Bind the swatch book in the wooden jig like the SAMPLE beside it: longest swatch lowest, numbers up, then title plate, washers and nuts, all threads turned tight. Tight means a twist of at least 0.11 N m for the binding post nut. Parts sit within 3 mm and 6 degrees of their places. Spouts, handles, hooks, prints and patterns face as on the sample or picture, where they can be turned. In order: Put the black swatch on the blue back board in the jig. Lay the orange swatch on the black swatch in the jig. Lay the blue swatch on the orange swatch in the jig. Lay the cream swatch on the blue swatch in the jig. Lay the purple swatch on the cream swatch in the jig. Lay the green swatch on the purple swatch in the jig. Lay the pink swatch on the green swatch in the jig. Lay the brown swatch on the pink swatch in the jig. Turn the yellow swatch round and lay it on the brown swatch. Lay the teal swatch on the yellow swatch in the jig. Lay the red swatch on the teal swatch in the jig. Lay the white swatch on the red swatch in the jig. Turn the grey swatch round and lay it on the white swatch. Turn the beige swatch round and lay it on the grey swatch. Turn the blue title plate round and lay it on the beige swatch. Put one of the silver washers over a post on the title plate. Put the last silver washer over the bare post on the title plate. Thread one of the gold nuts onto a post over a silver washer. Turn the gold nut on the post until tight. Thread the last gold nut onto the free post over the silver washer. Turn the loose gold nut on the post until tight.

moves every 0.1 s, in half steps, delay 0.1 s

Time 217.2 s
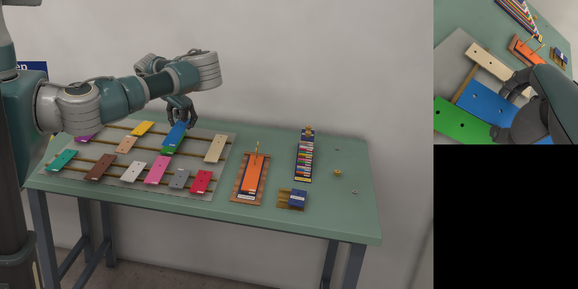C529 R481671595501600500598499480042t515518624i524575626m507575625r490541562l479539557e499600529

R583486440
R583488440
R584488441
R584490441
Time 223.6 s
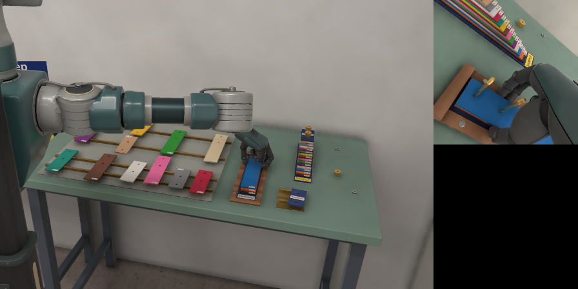C529 R539688567503600504598498480044t515516625i524576626m507576626r490541562l479539557e512608492

Rt500497500i500503500m500503500
Rt500496500i500505500m500505500r500500501l500500501
Rr500500502l500500502
hold
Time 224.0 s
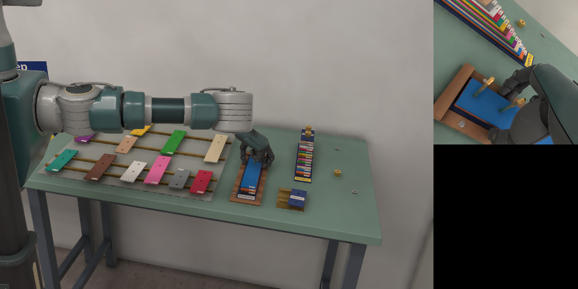C529 R539688567503600504598498480053t515513625i524581626m507581626r490541563l478539558e512608492

Rr500500502l500500502
Rr500500502
R498498499
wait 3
R497482497
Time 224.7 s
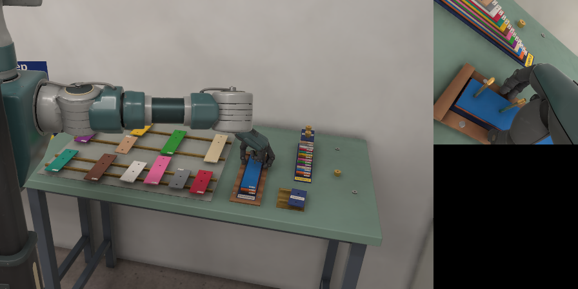C529 R539688567503600504598498480054t515512625i524582626m507582626r490541566l478539559e512608492

R497462497
R496442498
R496428498
R496424500
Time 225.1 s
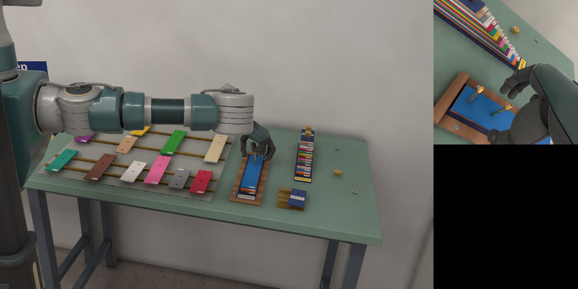C529 R539676567503600504598498480054t515512625i524582626m507582626r490541566l478539559e513608488

R490428509
R468452534497500501500e497486538
R445480561
R433500576497502501500
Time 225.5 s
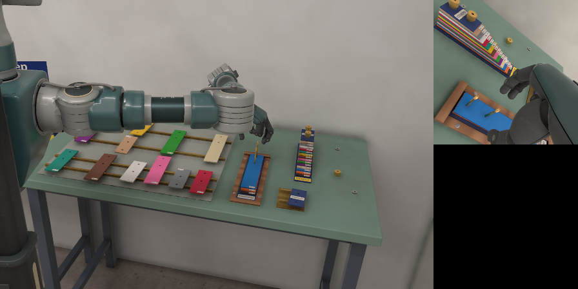C529 R533666575502600503598498480054t515512625i524582626m507582626r490541566l478539559e512605495

R430514577497502501500e477476594
R433526574497500501500
R437532571499500502500
R440542563497500503500
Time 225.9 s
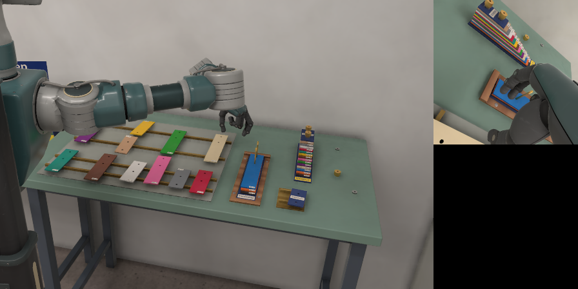C529 R518672591501600501598499480054t515512625i524582626m507582626r490541566l478539559e506602515

R447540558
R459532545
R472520529
R484508511
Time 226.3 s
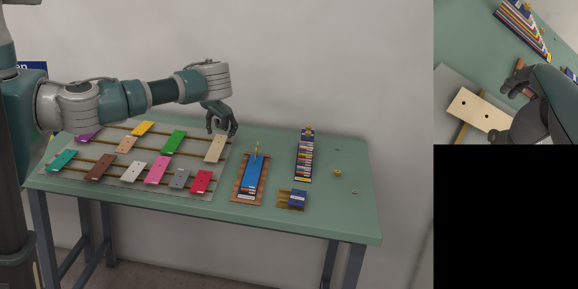C529 R509679602500600500598500480054t515512625i524582626m507582626r490541566l478539559e500604528

hold
R499498497
hold
R498500499
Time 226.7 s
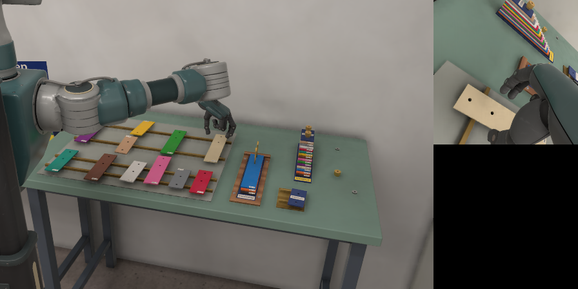C529 R509680602500600500598500480054t515512625i524582626m507582626r490541566l478539559e499604529

R500510500
R503520499
R503524499499502497500
R503526499
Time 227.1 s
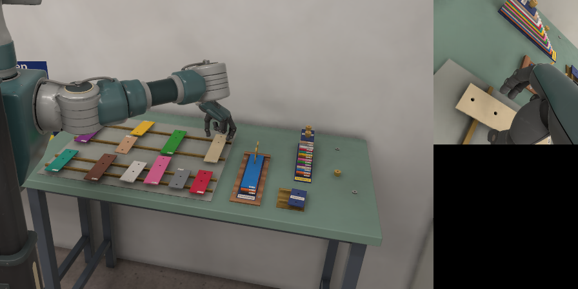C529 R509683602501600500598499479054t515512625i524582626m507582626r490541566l478539559e499606530

R501524498
R499518497t500503500i500497500m500497500
R499510497t500505500i500495500m500495500
Ri500495500m500495500
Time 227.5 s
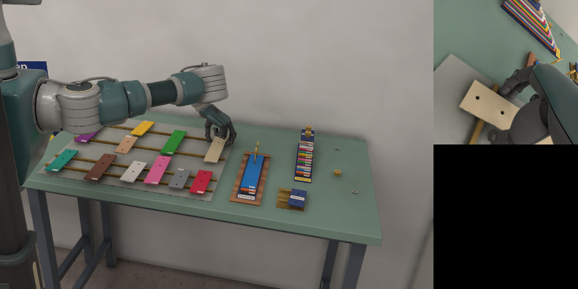C529 R510688602501600499598499479049t515514625i524579626m507579626r490541566l478539559e498608531

Rt500505500i500494500m500494500
Rt500505500i500494500m500494500
Rt500500499i500494500m500494500
Rt500503499i499498499m499499499
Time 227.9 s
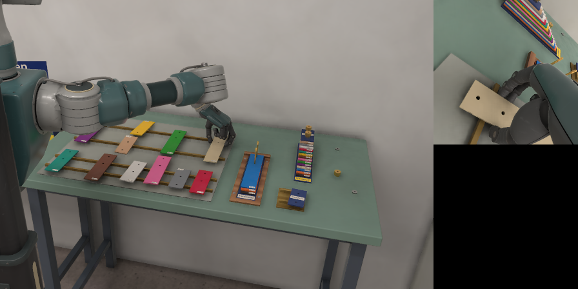C529 R510688602501600500598499479042t515516625i524573626m507573626r490541566l478539559e498608531

R499494497r500500498l501500498
R499482497r500500497
R500464496t500505500i500499500m500499500l501500498
R502440486r500500498e511472479
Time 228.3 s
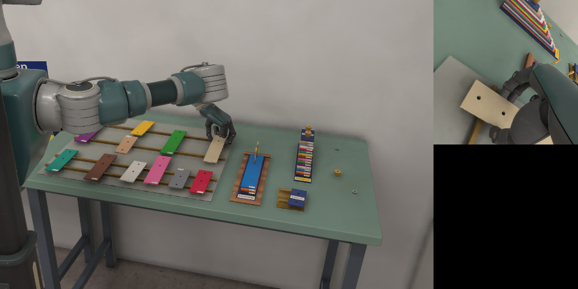C529 R510684602501600500598499479042t515517624i523574625m506574625r490541563l479539557e499606530

R509424469
R520428443
R531444422499500502500
R537462409
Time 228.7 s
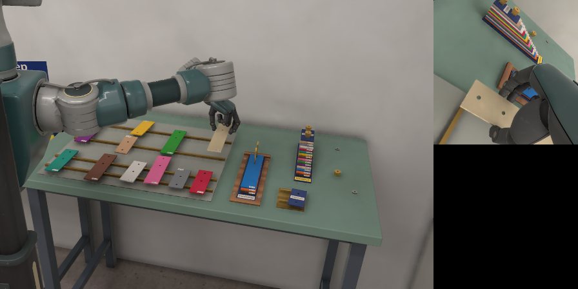C529 R516669589501600500598499479042t515517625i524574625m506575626r490541562l479539557e506601516

R538476407499500502500
R535492408499500502500
R533504414
R524508434
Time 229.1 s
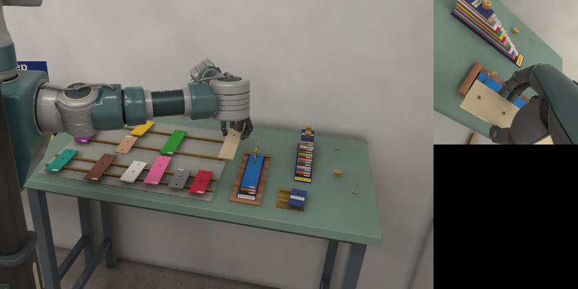C529 R523667572500600500598500479042t515517625i524574625m506575626r490541562l479539557e512605495

R516506457
R507502479
hold
hold
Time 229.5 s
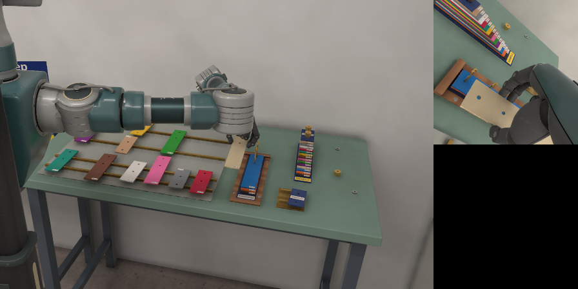C529 R526668566500600500598500479042t515517625i524574625m506575626r490541562l479539557e513607489

R511500500499500502500
R525500502
R537502505498500499500
R544502508
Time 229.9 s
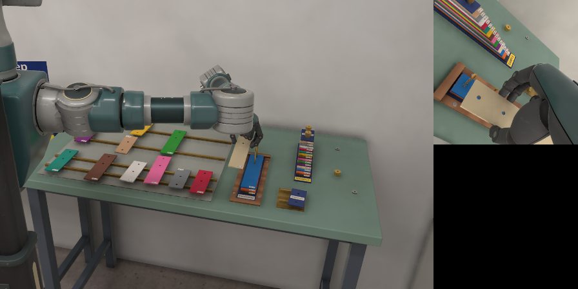C529 R531669567499600498598500479042t515517625i524574625m506575626r490541562l479539557e512607490

R544502508498498499500
R536504507498498499500
R521510502
R509512499
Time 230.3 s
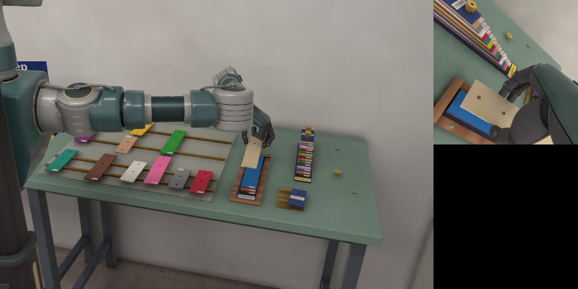C529 R539670569499600497598500480042t515517625i524574625m506575626r490541562l479539557e512606492

R501510498500500500500
R498506499
hold
hold
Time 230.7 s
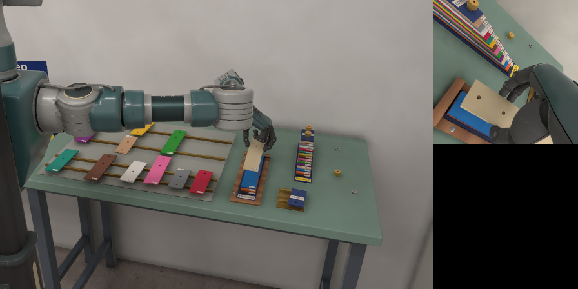C529 R540672569499600497598500480042t515517625i524574625m506575626r490541562l479539557e512606493

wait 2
R496500498
hold
R496502498
R499502497
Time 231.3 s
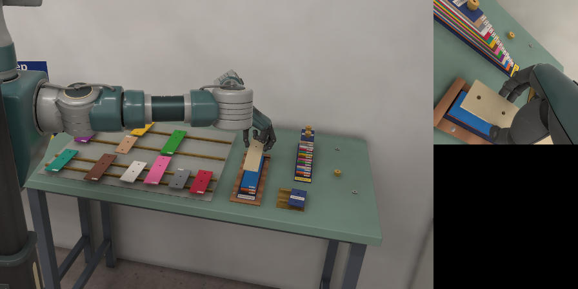C529 R539672569499600497598500480042t515517625i524574625m506575626r490541562l479539557e512606493

R499502497
hold
R496500498
hold
